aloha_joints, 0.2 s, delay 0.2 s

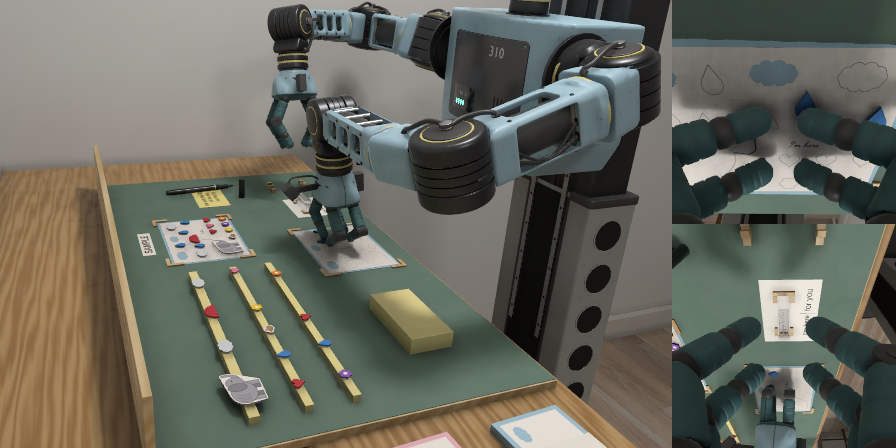R joints 104 92 -99 133 -76 84 41, 337 -278 132, 0 26 -97, -100 0 0, 28, tips 19 -22 131, 19 22 131, -19 22 131, -19 -22 131. L joints 73 12 -90 101 -102 89 1, 341 -41 12, -10 -1 -99, 2 -100 1, 13, tips 19 15 109, 19 -15 109, -19 -15 109, -19 14 109. Torso joints 635. Base. Camera 737 875 451, -36 -85 -37, -93 37 5
[1.273, 0.210, -1.575, 1.771, -1.772, 1.556, 0.009, 0.12, 0.019, 0.015, 0.109, 0.019, -0.015, 0.109, -0.019, -0.015, 0.109, -0.019, 0.014, 0.109, 1.823, 1.608, -1.736, 2.320, -1.319, 1.471, 0.708, 0.25, 0.019, -0.022, 0.131, 0.019, 0.022, 0.131, -0.019, 0.022, 0.131, -0.019, -0.022, 0.131, 0.635, 0.000, 0.000, 0.000]

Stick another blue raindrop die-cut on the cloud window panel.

[1.285, 0.225, -1.563, 1.784, -1.755, 1.570, 0.005, 0.12, 0.019, 0.014, 0.109, 0.019, -0.015, 0.109, -0.019, -0.015, 0.109, -0.019, 0.014, 0.109, 1.823, 1.607, -1.736, 2.320, -1.319, 1.472, 0.708, 0.25, 0.019, -0.023, 0.132, 0.019, 0.022, 0.131, -0.019, 0.022, 0.131, -0.019, -0.022, 0.131, 0.635, 0.000, 0.000, 0.000]
